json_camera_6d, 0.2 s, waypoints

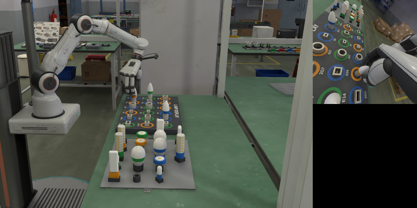R -136 -72 1982, -2 95 31, -42 28 -87, 24, tips 15 43 176, 35 89 177, 9 89 177, -14 61 80, -31 59 72. Base. Camera 662, 1 -95 -32
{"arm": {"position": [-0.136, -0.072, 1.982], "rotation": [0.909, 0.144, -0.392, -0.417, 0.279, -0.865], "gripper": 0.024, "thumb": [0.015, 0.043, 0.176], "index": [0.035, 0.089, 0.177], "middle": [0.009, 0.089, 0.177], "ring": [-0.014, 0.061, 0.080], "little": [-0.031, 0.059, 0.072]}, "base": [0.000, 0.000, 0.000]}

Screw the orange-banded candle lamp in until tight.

{"arm": {"position": [-0.135, -0.070, 1.982], "rotation": [0.905, 0.148, -0.399, -0.425, 0.280, -0.861], "gripper": 0.011, "thumb": [0.014, 0.043, 0.176], "index": [0.035, 0.089, 0.177], "middle": [0.009, 0.090, 0.177], "ring": [-0.014, 0.061, 0.079], "little": [-0.030, 0.059, 0.072]}, "base": [0.000, 0.000, 0.000]}
